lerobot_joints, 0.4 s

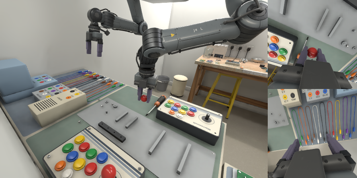R joints -31 -7 8 137 8 -95 -19, 275 -290 223, 17 0 -99, 0 -100 0, 94. L joints 30 30 -69 95 -75 -50 152, 317 126 82, 0 0 -100, 24 -97 0, 33. Torso joints 652. Base. Camera 750 375 400, -71 -51 -48, -60 80 4
{"right_j1.pos": -31.2, "right_j2.pos": -6.5, "right_j3.pos": 8.5, "right_j4.pos": 136.5, "right_j5.pos": 8.3, "right_j6.pos": -95.3, "right_j7.pos": -19.1, "right_grip.pos": 100, "left_j1.pos": 30.1, "left_j2.pos": 30.5, "left_j3.pos": -69.3, "left_j4.pos": 95.1, "left_j5.pos": -74.9, "left_j6.pos": -49.7, "left_j7.pos": 151.7, "left_grip.pos": 35, "t1.pos": 652.2, "forward.pos": 0.0, "left.pos": 0.0, "turn_left.pos": 0.0}

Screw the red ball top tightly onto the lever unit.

{"right_j1.pos": -31.2, "right_j2.pos": -6.4, "right_j3.pos": 8.4, "right_j4.pos": 136.5, "right_j5.pos": 8.3, "right_j6.pos": -95.2, "right_j7.pos": -18.9, "right_grip.pos": 100, "left_j1.pos": 24.7, "left_j2.pos": 50.8, "left_j3.pos": -67.2, "left_j4.pos": 107.6, "left_j5.pos": -66.0, "left_j6.pos": -44.1, "left_j7.pos": 145.5, "left_grip.pos": 29, "t1.pos": 652.6, "forward.pos": 0.0, "left.pos": 0.1, "turn_left.pos": 0.0}
